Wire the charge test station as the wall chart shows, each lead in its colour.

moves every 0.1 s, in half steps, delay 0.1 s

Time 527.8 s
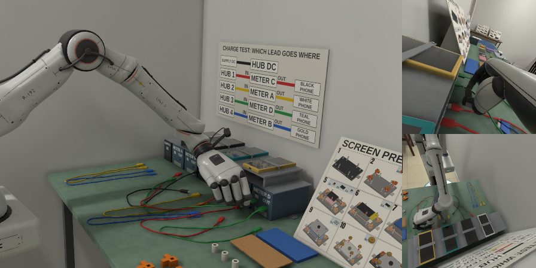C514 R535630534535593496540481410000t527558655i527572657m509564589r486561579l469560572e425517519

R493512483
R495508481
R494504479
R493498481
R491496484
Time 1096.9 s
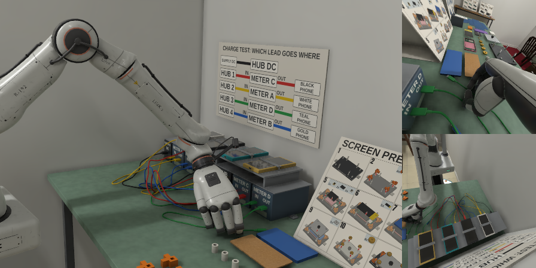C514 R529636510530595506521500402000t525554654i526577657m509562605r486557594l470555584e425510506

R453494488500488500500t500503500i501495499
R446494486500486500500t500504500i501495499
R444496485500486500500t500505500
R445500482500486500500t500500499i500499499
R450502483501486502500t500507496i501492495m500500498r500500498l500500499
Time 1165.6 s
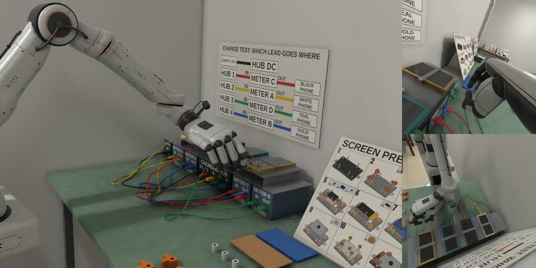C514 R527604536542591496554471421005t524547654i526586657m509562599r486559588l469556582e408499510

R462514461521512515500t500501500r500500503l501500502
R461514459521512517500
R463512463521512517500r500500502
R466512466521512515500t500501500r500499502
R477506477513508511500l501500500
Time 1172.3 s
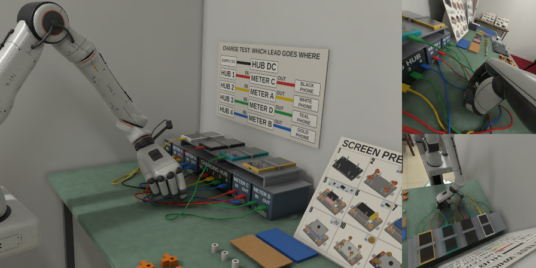C514 R487632554530595510546495411000t525555655i527573657m509564589r485561579l469560572e401500521

R490494493
R490494494500502500500
R490492494
R490494494501502502500
R488494495
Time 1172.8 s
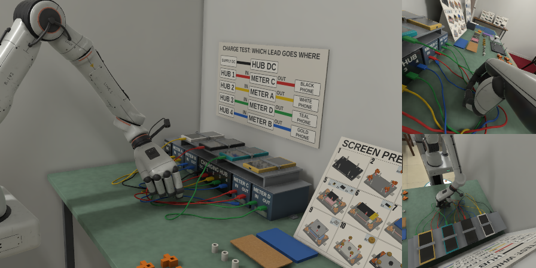C514 R484631552530595510545495411000t525555655i527573657m509564589r485561579l469560572e399499519

R490494494
R490494494502502499500
R490494494
R491494496
R495496497
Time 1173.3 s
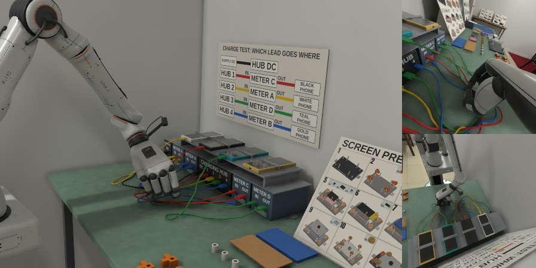C514 R482630552530595510544496410000t525555655i527573657m509564589r485561579l469560572e398497518

hold
hold
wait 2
R487494491501502502500
R473490487501504502500
R466490483502504499500
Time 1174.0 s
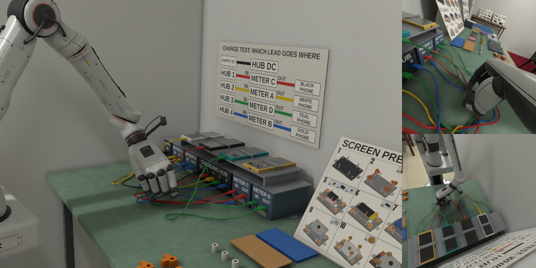C514 R480629551529595510543497410000t525555655i527573657m509564589r485561579l469560572e397497517

R464492481502504499500
R463494479501504502500
R464496481499504502500t500510495
R463502479498504501500t500509496
R464504481500504500500
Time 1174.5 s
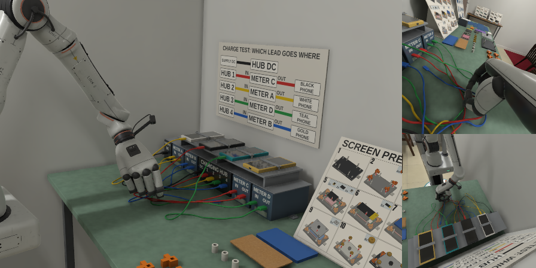C514 R470628546529595509539497408000t525555655i527573657m509564589r485561579l469560572e391493513

R466506483
R472504483500502500500t500510495
R482502488t500509496
R495500495501502502500
hold
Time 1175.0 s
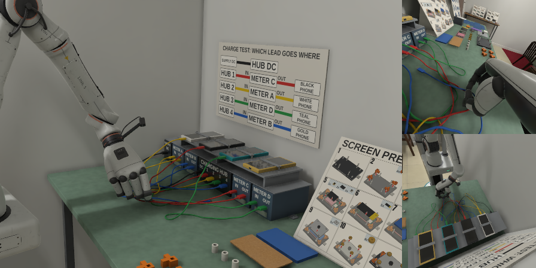C514 R463629542530595509537497407000t525555655i527573657m509564589r485561579l469560572e388491511

hold
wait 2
R498500499
hold
R499500498
hold
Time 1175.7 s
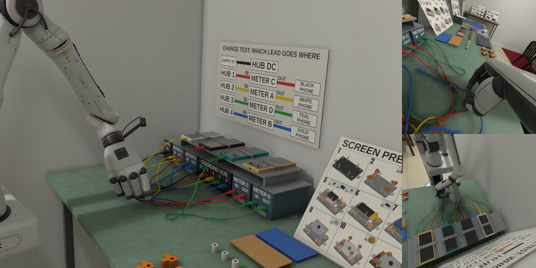C514 R463629542530595509537497407000t525555655i527573657m509564589r485561579l469560572e388491512

hold
hold
R489498513500510500500
R480498531500520500500
R476498542502528499500t500510495
R476500546502530499500t501512494i502488492
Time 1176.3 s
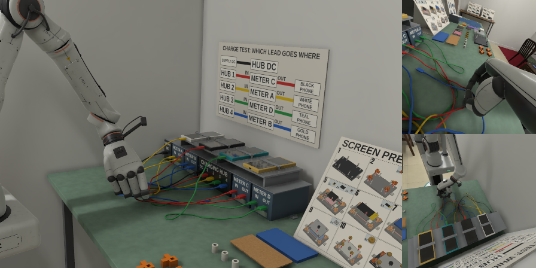C514 R461629545530595507530497405000t525555655i527573657m509564589r485561579l469560572e389493515

R478502548502530501500t501513493i502486491
R481504551502528501500t501515492i502484490
R483504544502524501500t501517491i502483489
R486504537504520501500i502483488
R493502519t501512494i502489492m500500503r500499502l501499502
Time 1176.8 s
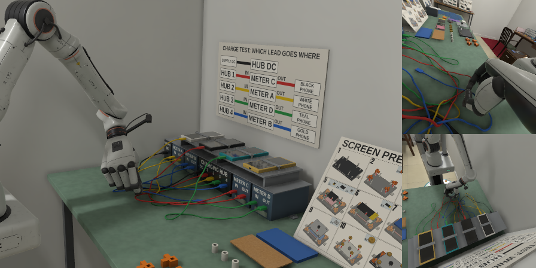C514 R455630558531595499503498400000t525555655i527573657m509564589r485561579l469560572e392500526

R499500504502502501500t500502498i500502497m500499506r500497509l501498505
Rt500494500i499511499m500498513r500498508l502495509
Rt500493501i499511500m500499508r500498511l501497509
Rt500493501i499509501
Ri500503500m500500503r500499504l500500503
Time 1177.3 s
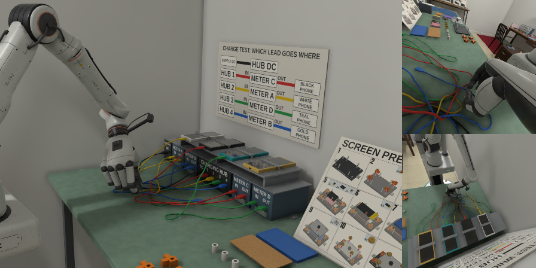C514 R454630561531595499498500400000t525551654i526582656m509562600r486558589l470555581e393501528

Rt500499500m500500503r500500502l500500502
R499496498i500499500m500500503r500500501
R503482497m499500503
R512468497t500501500
R532472495500502500500m500500502
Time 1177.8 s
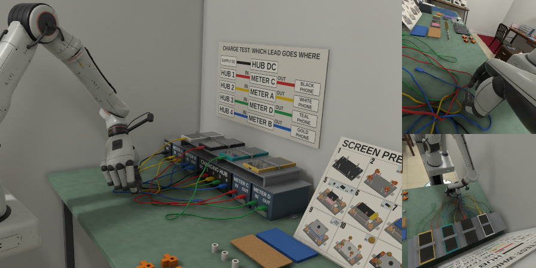C514 R454629561531595499498500400004t524548655i526585656m509562604r486557594l469555585e392500527

R552488494
R564504492500502500500
R571510493499504498500
R566510492
R560508492499502498500
